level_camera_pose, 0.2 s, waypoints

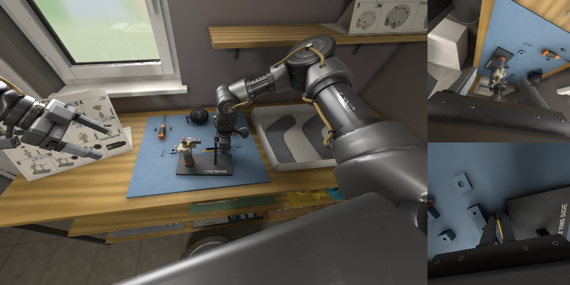R 48 554 422, 1 100 0, -2 0 -100, 13. L -317 300 259, 54 83 16, -28 0 96, 87. Base. Head -16 50. Camera 1400, 0 76 65, 100 0 0
R512639355501600500498500400013 L421575315554583516472500596087 B500500500 E500500

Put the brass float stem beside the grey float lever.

hold
